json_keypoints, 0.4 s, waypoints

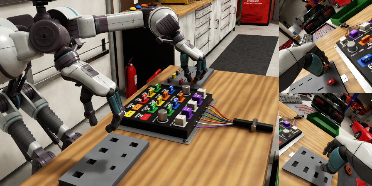R 804 -375 142, 0 0 -100, 99 11 0, 37, tips 22 30 153, 33 87 155, 9 86 154. L 790 254 52, 5 0 -100, -99 -11 -5, 6, tips 21 -45 154, 34 -71 155, 9 -71 155. Base. Camera 1289 -915 525, -51 76 -39, 84 54 -4
{"right": {"points": [804.4, -374.9, 261.9, 776.3, -378.1, 141.9, 832.6, -371.9, 141.9], "thumb": [21.5, 29.5, 153.1], "index": [33.4, 86.7, 154.5], "middle": [8.9, 86.4, 154.5]}, "left": {"points": [783.8, 253.2, 171.7, 776.9, 252.3, 51.2, 803.0, 255.0, 52.5], "thumb": [21.1, -44.6, 153.8], "index": [33.8, -71.5, 154.8], "middle": [9.3, -70.8, 154.8]}, "base": [0.0, 0.0, 0.000]}

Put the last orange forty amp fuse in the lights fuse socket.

{"right": {"points": [804.1, -375.1, 262.1, 775.7, -378.4, 142.1, 832.6, -372.1, 142.1], "thumb": [21.6, 29.6, 153.3], "index": [33.4, 86.4, 154.5], "middle": [8.8, 86.6, 154.6]}, "left": {"points": [771.1, 199.9, 219.6, 767.2, 199.4, 99.2, 787.1, 201.5, 100.2], "thumb": [23.3, -61.7, 147.8], "index": [32.6, -64.1, 152.1], "middle": [8.8, -62.9, 151.3]}, "base": [0.0, 0.1, 0.000]}
